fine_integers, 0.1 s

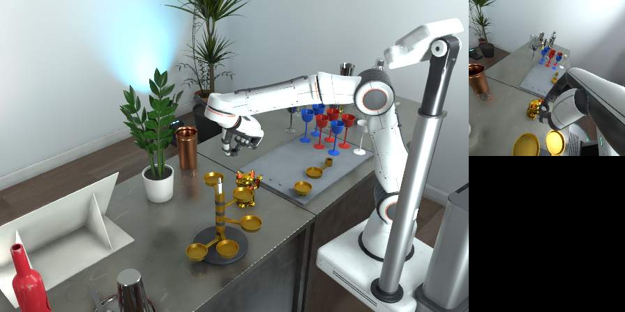R 556 223 291, 30 0 -95, 10 -99 4, 13, tips 21 42 177, 22 88 178, 10 64 89, -14 61 79, -31 60 72. Base. Camera -532 1072 1115, 67 -52 -53, -61 -79 0
55605,22345,29116,30798,1702,4731,1257,2147,4246,17656,2164,8838,17825,972,6429,8860,-1421,6141,7940,-3121,5954,7191,0,0,0

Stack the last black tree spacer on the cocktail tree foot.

52388,27068,30923,30888,1728,4620,25,2332,6476,17001,2475,6725,17125,966,6431,8850,-1441,6180,7917,-3055,5921,7276,-8,0,1
